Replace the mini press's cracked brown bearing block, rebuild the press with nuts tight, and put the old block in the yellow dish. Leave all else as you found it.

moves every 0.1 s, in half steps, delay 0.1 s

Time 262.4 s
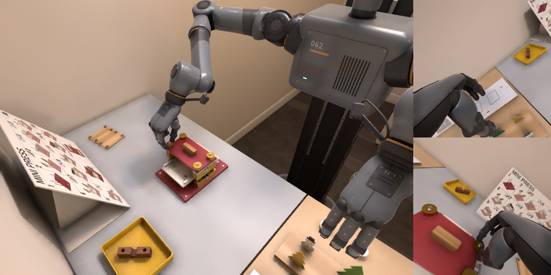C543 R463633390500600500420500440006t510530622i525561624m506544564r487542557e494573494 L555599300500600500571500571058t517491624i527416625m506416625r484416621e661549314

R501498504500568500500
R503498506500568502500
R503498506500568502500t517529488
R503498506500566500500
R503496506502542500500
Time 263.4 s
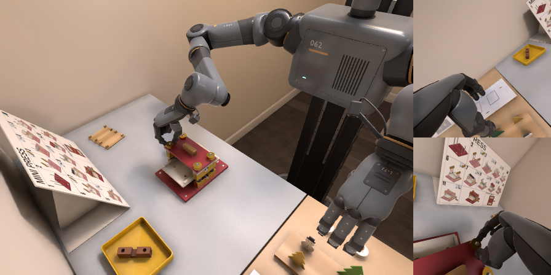C543 R463633393499600500401499510005t515531623i525560624m506545563r486542556e489586481 L554599300500600500571500570058t517491624i527416625m506416625r484416621e661549314

Rt510522492i498477489
R506496487t503508498i499492497 L501502496
Rt500499500i500501500
R504496487t501499500i500501500 L501502496
R504492489t502498500i500501500
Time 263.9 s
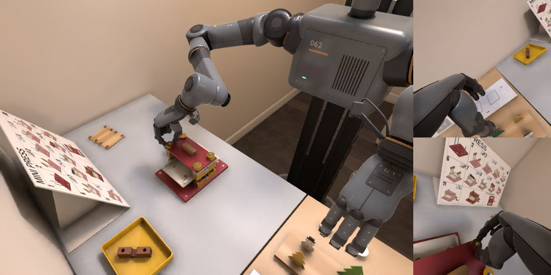C543 R463633392499600500401499510008t512529623i525562625m506545563r486542556e489586480 L555599300500600500571500571058t517491624i527416625m506416625r484416621e662549315

R503476495t503499500i500501500 L500500498
R500458502500500498500t503496500i501504500m500499502r500499502 L496500501
R491440509t502490500i501511500m500499505r500499505e497468509
R484428517t502485500i502516500m500500506r500499505e498460514
R479416523t501485500i501516500m500500506r500499506e501454522 L498500502
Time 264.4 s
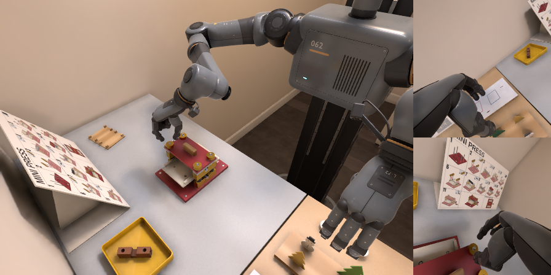C543 R462622391499600500400500510020t516521623i526571625m506544567r487541560e488580481 L555599300500600500571500571058t517491624i527416625m506416625r484416621e661549314

R476410528t501490501i501510500m500500506r500499505e504454524
R475418524m500499505r500499504e502454516
R481436519e504470514 L504500499
R487462510r500500501e501486504
Re500492502
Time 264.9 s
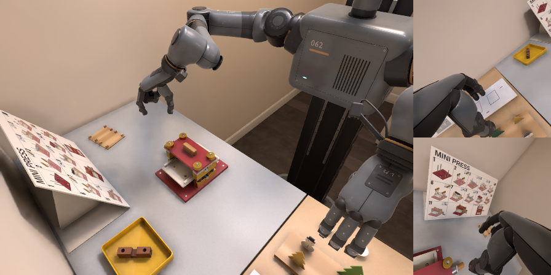C543 R456602398500600499400500510039t517508624i527584625m506543574r487540566e489570486 L555599300500600500571500571058t517491624i527416625m506416625r484416621e661549314

hold
R500500500
hold
hold
R500500498
R500500498
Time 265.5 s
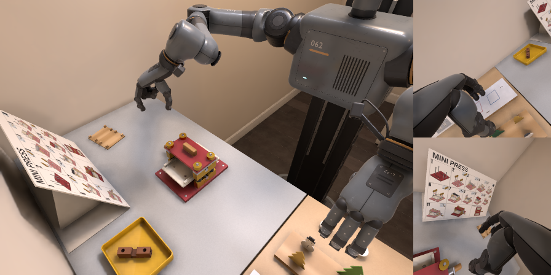C543 R456602398500600500400500510039t517508624i527584625m506543575r487540566e489570486 L555599300500600500571500571058t517491624i527416625m506416625r484416621e661549314

hold
hold
R500500502
hold
hold
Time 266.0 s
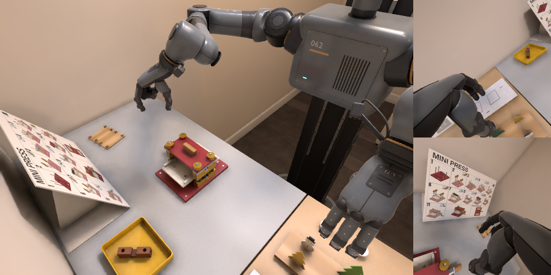C543 R456602398500600500400500510039t517508624i527584625m506543575r487540566e489570486 L555599300500600500571500571058t517491624i527416625m506416625r484416621e661549314

hold
hold
hold
hold
hold
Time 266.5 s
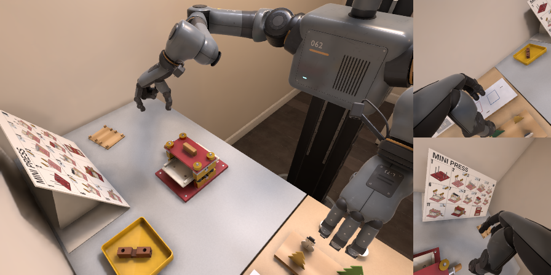C543 R456602398500600500400500510039t517508624i527584625m506543575r487540566e489570486 L555599300500600500571500571058t517491624i527416625m506416625r484416621e661549314

done
